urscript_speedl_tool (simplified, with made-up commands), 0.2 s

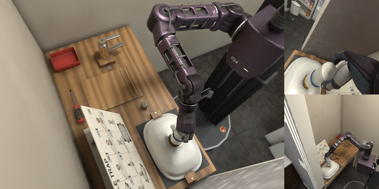R 202 759 228, -2 100 -1, 3 0 -100, 51, tips 12 5 105, 20 68 105, 5 68 105, -8 36 47, -18 35 43. Camera 1021, 5 90 44, 100 -6 0

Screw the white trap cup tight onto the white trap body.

speedl(in_tool([0.003, -0.002, 0.021, 0.00, 0.00, 0.00]), a=5)
rq_move(140)
set_thumb([0.000, 0.000, 0.000])
set_index([0.000, 0.000, 0.000])
set_middle([0.000, 0.000, 0.000])
set_ring([0.000, 0.000, 0.000])
set_little([0.000, 0.000, 0.000])
